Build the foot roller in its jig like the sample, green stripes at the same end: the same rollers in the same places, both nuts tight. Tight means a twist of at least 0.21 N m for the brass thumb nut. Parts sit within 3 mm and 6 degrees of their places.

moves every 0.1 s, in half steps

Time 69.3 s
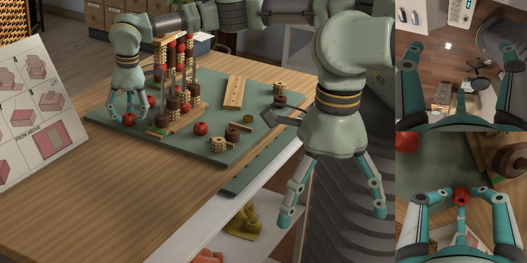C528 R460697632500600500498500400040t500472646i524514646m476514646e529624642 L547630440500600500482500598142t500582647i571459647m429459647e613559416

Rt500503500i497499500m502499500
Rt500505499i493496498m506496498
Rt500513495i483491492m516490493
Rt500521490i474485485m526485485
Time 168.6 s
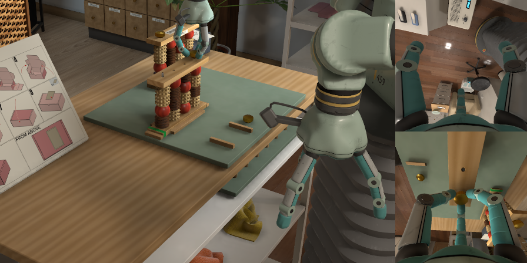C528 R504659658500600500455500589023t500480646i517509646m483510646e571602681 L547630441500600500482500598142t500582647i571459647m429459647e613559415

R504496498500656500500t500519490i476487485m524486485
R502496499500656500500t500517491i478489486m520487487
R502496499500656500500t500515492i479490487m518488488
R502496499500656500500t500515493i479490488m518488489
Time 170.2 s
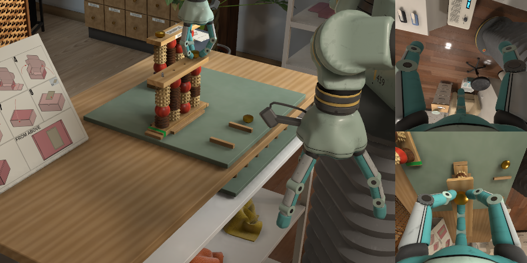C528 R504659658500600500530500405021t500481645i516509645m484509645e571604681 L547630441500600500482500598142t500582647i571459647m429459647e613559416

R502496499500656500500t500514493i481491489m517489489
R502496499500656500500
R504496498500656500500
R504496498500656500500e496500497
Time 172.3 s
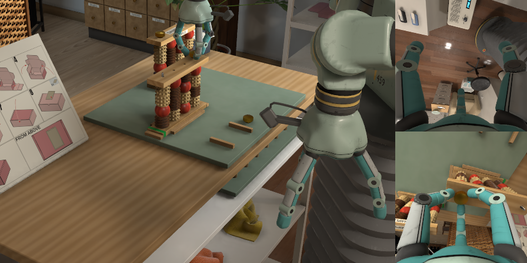C528 R504659658500600500433500426031t500477646i520511646m480511646e571605681 L547630441500600500482500598142t500582647i571459647m429459647e613559416

R504498498500344500500t500498500i502501500m498501500
R504498498500344500500t500498500i502501500m498502500
R502498499500344500500
R503496501500344500500
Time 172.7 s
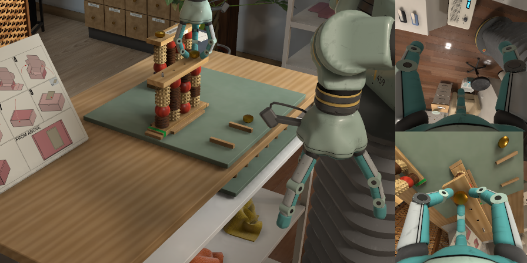C528 R504659658500600500509500400035t500474646i522512646m478513646e571604681 L547630441500600500482500598142t500582647i571459647m429459647e613559416

R503496501500344500500i501501501
R504496500500344500500
R504496498499344503500t500499500e496492497
R502498499499344503500
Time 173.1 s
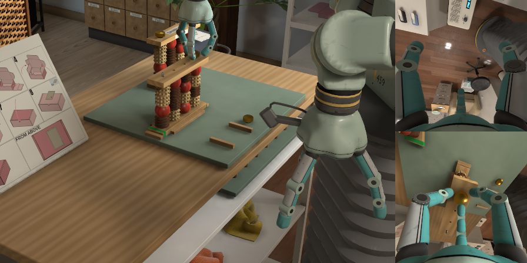C528 R504659658500600500579500439037t500474646i523513647m477513646e571604681 L547630441500600500482500598142t500582647i571459647m429459647e613559416

R502498499499344503500
R502498499500344500500
R502496499500344500500
R502496499501344502500
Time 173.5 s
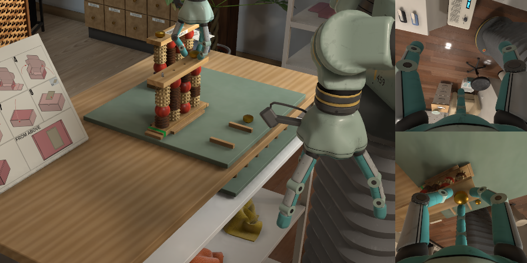C528 R504659658500600500598500517037t500473646i523513647m477513646e571603681 L548630441500600500482500598142t500582647i571459647m429459647e613559416

R504496498501344502500e496492497
R504496498501342502500
R504498500500342500500
R502496499500344500500
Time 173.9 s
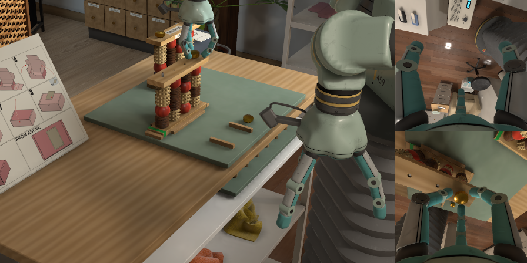C528 R504659658500600500553500585037t500473646i523513647m477513646e571602681 L547630441500600500482500598142t500582647i571459647m429459647e613559416

R502496499498344501500
R502496499498344501500
R503498501500344500500e496490497
R503498501501344502500
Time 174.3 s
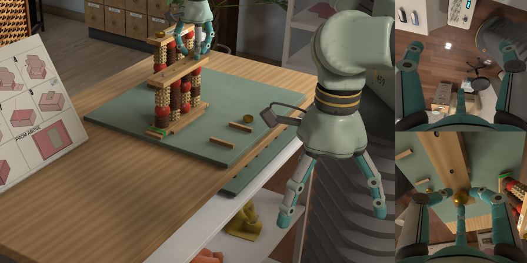C528 R504659658500600499484501599037t500473646i523513647m477513646e571602681 L547630441500600500482500598142t500582647i571459647m429459647e613559416

R502496499501344502500
R504496498500352500500
R504496498500390500500
R504498498500434500500
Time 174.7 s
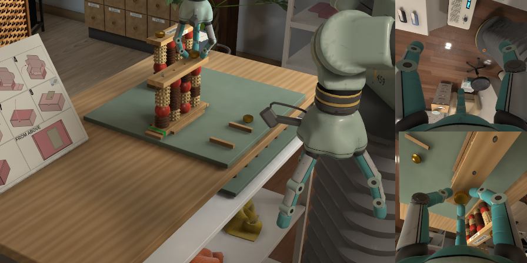C528 R504658658500600500417500556037t500473646i523513647m477513646e571601681 L547630441500600500482500598142t500582647i571459647m429459647e613559415

hold
hold
hold
hold
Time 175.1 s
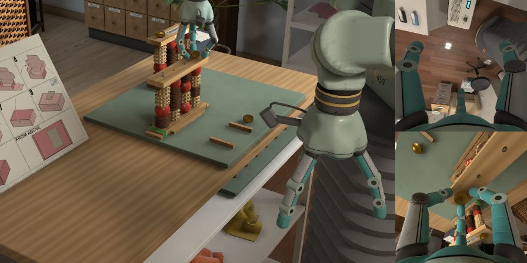C528 R504659658500600500408500539037t500473646i523513647m477513646e571601681 L547630441500600500482500598142t500582647i571459647m429459647e613559415

R502496499500506500500t500503501i496497500m502498501
R502496499500518500500t500504501i495497500m503498501
R502496499500556500500t500505500i495497499m504498500
R502496499500598500500t500506500i495497500m505497500
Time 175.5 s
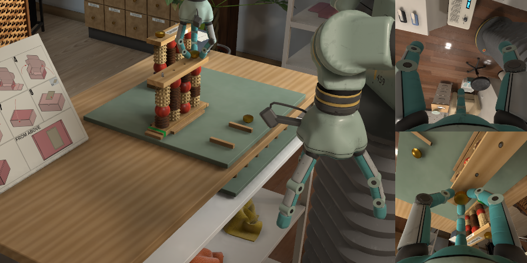C528 R504659658500600500415500552028t500478647i519510647m480511647e571601681 L547630441500600500482500598142t500582647i571459647m429459647e613559415

R503496501500630500500t500504498i496498498m504498498
R503496501500646500500t500509496i488494494m511493494e496496497
R504498500500652500500t500512494i483492491m516490491
R504496498500656500500i484493492m513491493
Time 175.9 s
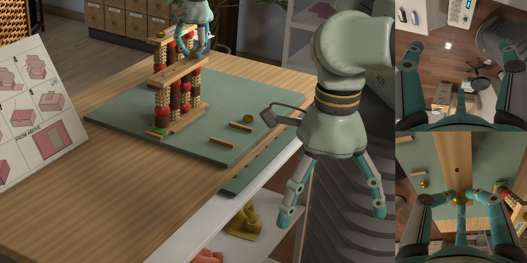C528 R504659658500600500474500596022t500481646i517508646m484510645e571601681 L547630441500600500482500598142t500582647i571459647m429459647e613559416

R504496498500656500500t500513494i481491490m516489491
R504496498500656500500t500514493i480491489m517489490
R504496498500656500500t500515493i479490488m518488489
R504496498500656500500
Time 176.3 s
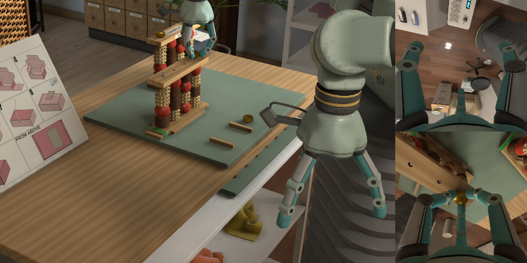C528 R504659658500600500553500585022t500481645i517508646m484510645e571602681 L547630441500600500482500598142t500582647i571459647m429459647e613559416

R504496498500656500500
R504496498499656498500t500514493
R504496498499656498500
R502496499499656498500
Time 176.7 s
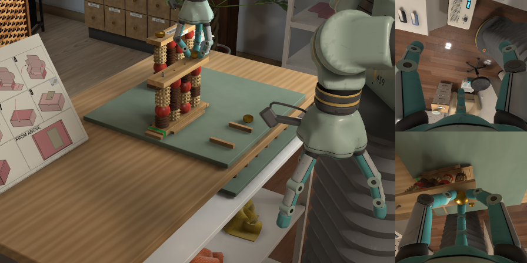C528 R504659658500600499598500518022t500481645i517508646m484510645e571603681 L547630441500600500482500598142t500582647i571459647m429459647e613559416

R502496499502656499500e494496496
R504496498502656499500
R504496498502656499500
R504496498500656500500i479491488m517488490
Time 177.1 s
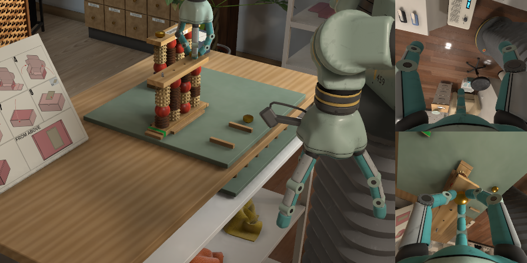C528 R504659658500600500586500448021t500481645i516508646m484510645e571603681 L547630441500600500482500598142t500582647i571459647m429459647e613559416

R504496498500656500500
R502496499500656500500
R502496499500656500500
R502496499500656500500
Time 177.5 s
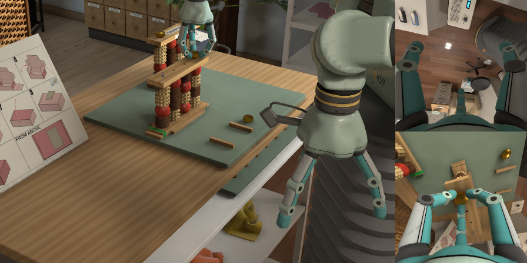C528 R504659658500600500510500400021t500482645i516509646m484510645e571604681 L548630441500600500482500598142t500582647i571459647m429459647e613559415

R502496499500656500500
R502496499500656500500
R502496499500656500500e496498496
R502496499500656500500
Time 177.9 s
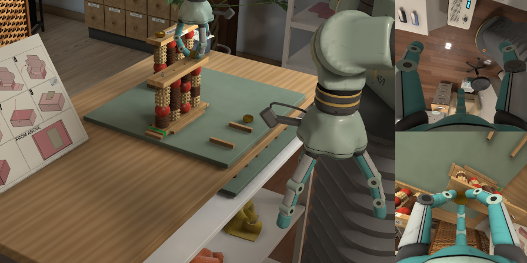C528 R504659658500600500433500425021t500482645i516509646m484510645e571605681 L547630441500600500482500598142t500582647i571459647m429459647e613559415

R502496499500656500500
R502496499500648500500
R502496499500610500500
R502496499500566500500
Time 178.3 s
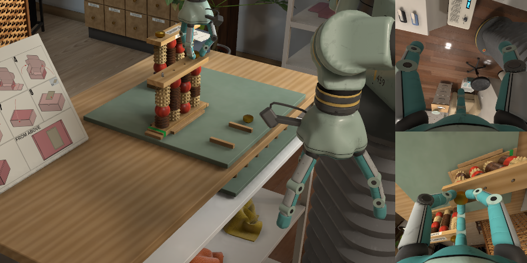C528 R504659658500600500401500488021t500481645i516509646m484510645e571606681 L547630441500600500482500598142t500582647i571459647m429459647e613559416

hold
hold
hold
hold
R504496500500496500500t500511495i484493492m513491493
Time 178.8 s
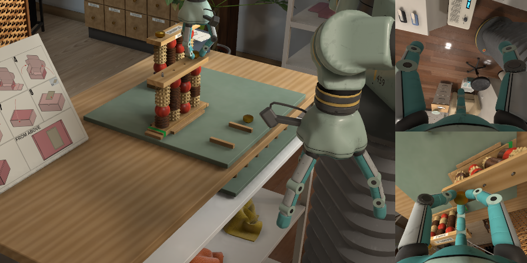C528 R504659658500600500400500496021t500481645i516509646m484510645e571606681 L547630441500600500482500598142t500582647i571459647m429459647e613559416

R504496500500486500500t500504499i494498498m505497498
R504496500500448500500t500499500i501500500m499500500
R503496501500406500500t500498500i502501500m498501500
R503496501498370501500t500497500i502501500m498502500
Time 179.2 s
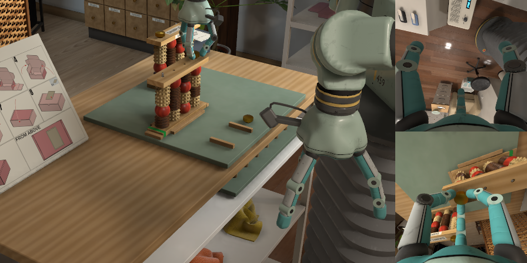C528 R504659658500600500403500475026t500479646i518510646m481510646e571606681 L547630440500600500482500598142t500582647i571459647m429459647e613559416

R502498499498354501500t500497500i503501500m498502500
R502498499498346501500
R504496498501344502500t500498500i502501500e496492497
R504496498501344502500t500498500i502502500m498501500
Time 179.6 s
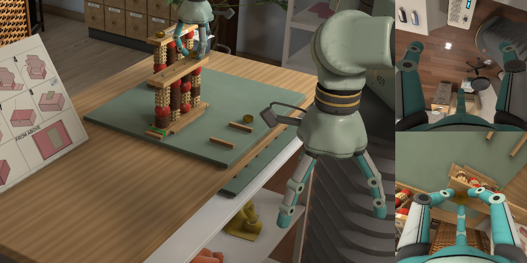C528 R504659658500600499441499420031t500477646i520511646m480512646e571605681 L547630441500600500482500598142t500582647i571459647m429459647e613559416

R504496498501344502500t500498500
R502498499501344502500
R502498499500344500500i501501500
R502496499500344500500t500499500
